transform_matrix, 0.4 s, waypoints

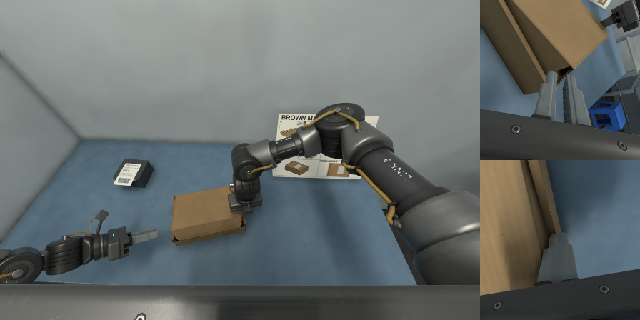R 396 -16 87, 0 1 -100, 23 -97 -1, 0. L 299 283 138, 38 -80 -46, -53 -60 61, 10. Base. Head 0 52. Camera 122 0 752, 62 0 -79, 0 -100 0
right matrix: 0.973 0.232 0.004 0.396 0.232 -0.973 0.008 -0.016 0.005 -0.007 -1.000 0.087; gripper: 0.000
left matrix: 0.759 -0.527 0.383 0.299 -0.009 -0.596 -0.803 0.283 0.652 0.606 -0.456 0.138; gripper: 0.010
base: 0.000 0.000 0.000
head: 0.001 0.907

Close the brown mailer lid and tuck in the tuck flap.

right matrix: 0.972 0.235 0.000 0.396 0.235 -0.972 -0.003 -0.017 0.000 0.003 -1.000 0.077; gripper: 0.002
left matrix: 0.978 0.042 0.204 0.308 0.153 -0.812 -0.563 0.273 0.142 0.582 -0.801 0.169
